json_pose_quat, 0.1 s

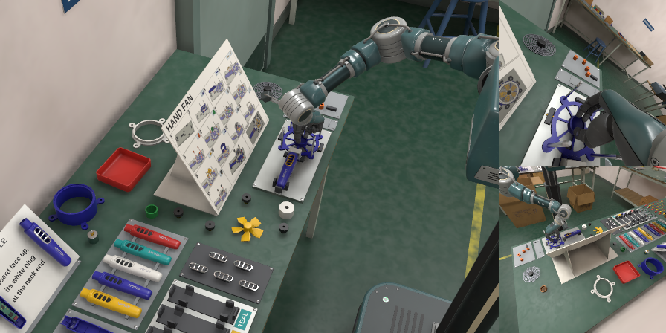R 521 -203 787, 0 0 -100, -21 -98 0, 17, tips 15 31 125, 24 63 125, 6 63 125, -10 40 66, -21 39 59. Base. Camera 292 1066 1963, 20 -67 -72, -94 -34 5
{"arm": {"position": [0.521, -0.203, 0.787], "rotation": [0.001, -0.994, 0.108, -0.002], "gripper": 0.017, "thumb": [0.015, 0.031, 0.125], "index": [0.024, 0.063, 0.125], "middle": [0.006, 0.063, 0.125], "ring": [-0.010, 0.040, 0.066], "little": [-0.021, 0.039, 0.059]}, "base": [0.000, 0.000, 0.000]}

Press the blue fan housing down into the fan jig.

{"arm": {"position": [0.520, -0.204, 0.785], "rotation": [0.001, -0.994, 0.110, -0.001], "gripper": 0.018, "index": [0.025, 0.063, 0.126], "little": [-0.021, 0.039, 0.058]}}
